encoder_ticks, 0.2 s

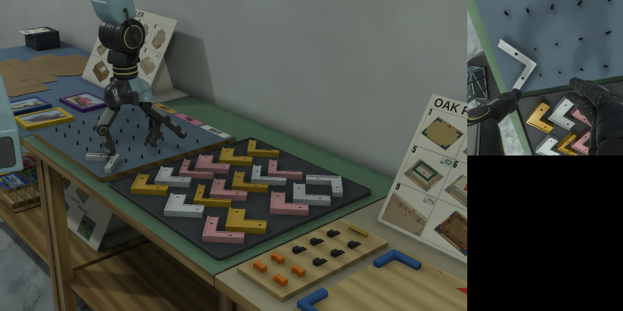R joints -39 34 -5 132 9 13 22, 460 265 78, 3 0 -100, 100 7 3, 89, tips 0 -57 176, 30 55 178, 0 55 178, -30 124 158. Torso joints 562. Base. Camera 117 -1204 693, 36 85 -40, 92 -39 1
1605,2438,1986,3544,2150,2196,2294,89,0,-57,176,30,55,178,0,55,178,-30,124,158,562,0,0,2048

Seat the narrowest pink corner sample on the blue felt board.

1570,2456,1912,3512,2274,2232,2474,89,0,-58,176,30,55,178,0,55,178,-30,124,157,562,0,0,2048
